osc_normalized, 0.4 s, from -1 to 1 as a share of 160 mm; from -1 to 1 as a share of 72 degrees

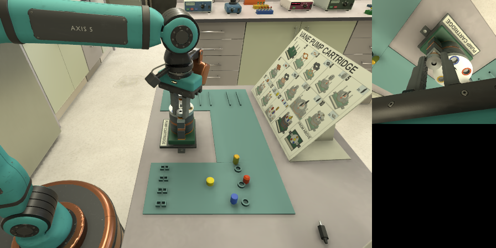R 587 112 124, 0 0 -100, -83 55 0, 24. Camera 609 -406 496, -1 78 -63, 100 0 -1

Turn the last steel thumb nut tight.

[-0.002, 0.001, -0.001, -0.001, 0.000, -0.656, 0.74]
